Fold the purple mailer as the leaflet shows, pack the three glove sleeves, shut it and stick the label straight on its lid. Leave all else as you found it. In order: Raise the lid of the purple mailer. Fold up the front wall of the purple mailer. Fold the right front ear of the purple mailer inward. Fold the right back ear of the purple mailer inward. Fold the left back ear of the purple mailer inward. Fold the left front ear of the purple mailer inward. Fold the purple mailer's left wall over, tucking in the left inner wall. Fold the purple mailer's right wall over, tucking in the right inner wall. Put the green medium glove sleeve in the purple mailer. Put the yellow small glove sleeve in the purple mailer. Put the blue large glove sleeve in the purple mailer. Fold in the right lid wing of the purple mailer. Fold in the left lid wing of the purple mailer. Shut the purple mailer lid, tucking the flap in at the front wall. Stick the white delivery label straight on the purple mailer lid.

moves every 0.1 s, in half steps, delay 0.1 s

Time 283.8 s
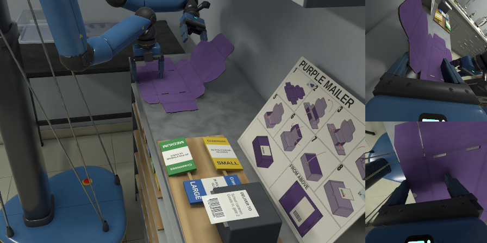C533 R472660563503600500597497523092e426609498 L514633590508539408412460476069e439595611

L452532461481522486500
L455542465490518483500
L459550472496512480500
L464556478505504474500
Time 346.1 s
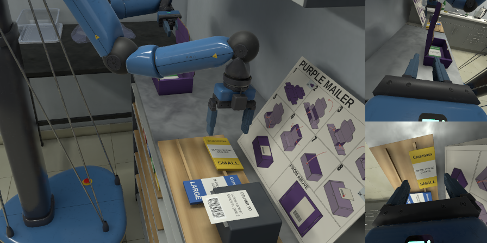C533 R534639447494600493597507524088e462598472 L496630607525526407403501474036e420603612

R498534496503502508500
R497546494503504508500
R497548492503504508500
R497544494
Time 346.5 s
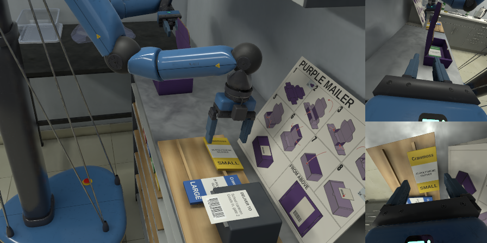C533 R533648446487599496597513522088e464596471 L497630607525526407403501474036e420603612

R496536498502500502500
R494532499
R494528499
R496518500
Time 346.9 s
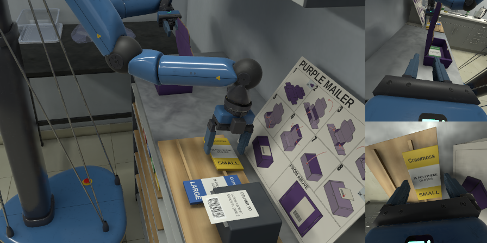C533 R532655445486599497597514522088e464597471 L496630607525526407403501474036e420603612

hold
hold
R500498500500500500496
hold
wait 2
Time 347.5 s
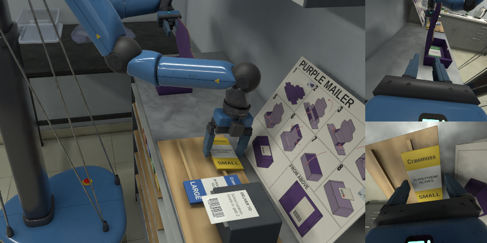C533 R532656445486599497597514522088e464597471 L496630607525526407403501474036e420603612

R500500500500500500496
hold
R500498500500500500496
hold
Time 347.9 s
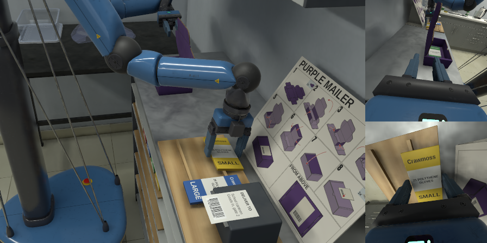C533 R532656445486599497597514522075e464597471 L496630607525526407403501474036e420603612

R500500500500500500496
hold
R500500500500500500496
hold
R500500500500500500496
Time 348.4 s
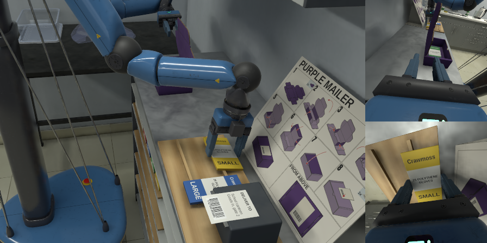C533 R532656445486599497597514522073e464596471 L496630607525526407403501474036e420603612

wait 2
R500478500497500492500
R500454502496500483500
R496432504496500483500
R491420511495498485500
